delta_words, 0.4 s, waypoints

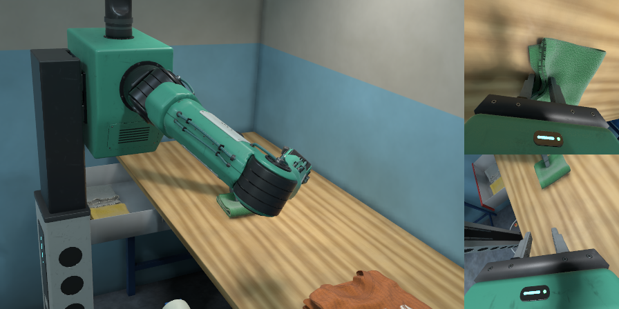R 131 690 1377, -30 77 56, 95 22 21, 42. L 67 876 1763, 10 97 -22, 39 -25 -89, 31. Base. Camera 1696, 2 37 93, 100 -6 0

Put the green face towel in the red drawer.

R right 0 L right 1 down 2 near 4 tipnear 1 close 8 B500500500
